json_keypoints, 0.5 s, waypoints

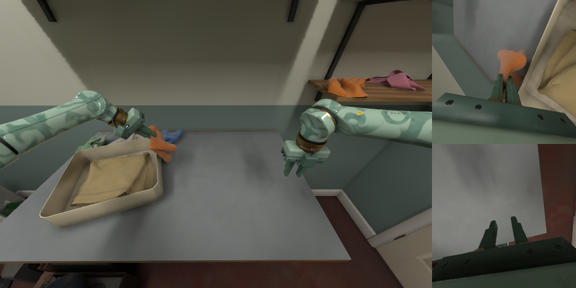R 466 -261 168, 0 0 -100, -8 -100 0, 31. L 636 267 198, 33 -52 -79, -23 76 -60, 8. Base. Head 0 40. Camera 154 0 557, 77 0 -64, 0 -100 0
{"right": {"points": [466.1, -260.5, 288.5, 468.4, -235.5, 168.4, 464.3, -285.8, 168.5]}, "left": {"points": [596.2, 329.1, 292.4, 633.1, 277.0, 189.8, 639.4, 256.0, 206.4]}, "base": [0.0, 0.0, 0.000], "head": [0.001, 0.698]}

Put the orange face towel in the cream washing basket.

{"right": {"points": [466.6, -260.4, 287.6, 468.7, -235.6, 167.6, 464.2, -285.9, 167.7]}, "left": {"points": [607.0, 398.1, 277.0, 645.3, 344.9, 175.8, 650.9, 326.5, 190.5]}, "base": [0.0, 0.1, 0.000]}
